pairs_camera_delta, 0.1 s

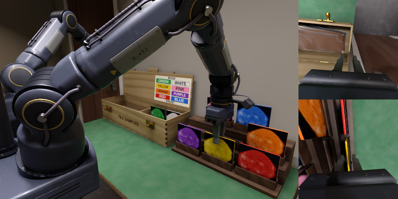R 242 136 633, 4 97 26, -73 20 -66, 24. L -239 -74 1192, 18 90 39, -69 -17 71, 28. Base. Camera 412, -3 -97 -25

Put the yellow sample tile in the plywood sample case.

R: position x=+0 y=+0 z=+0 grip=-7 | L: position x=+0 y=+0 z=+0 rotation rx=-0.1 ry=+0.0 rz=+0.0 | base forward=+0 left=+0 turn_left=+0.0
